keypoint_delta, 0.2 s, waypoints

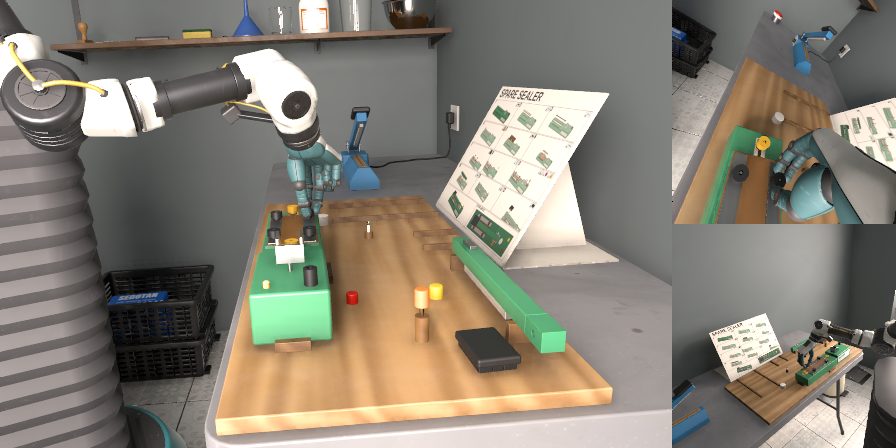R -56 223 907, 0 100 -1, 29 1 96, 11, tips 14 34 124, 24 62 125, 6 58 124, -10 41 63, -21 40 57. Base. Camera 315, -1 27 96, 100 5 0

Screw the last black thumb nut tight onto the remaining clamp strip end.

R499500501496499515504499486t504520492i499491497m499491496r500500498l501500498 B500500500
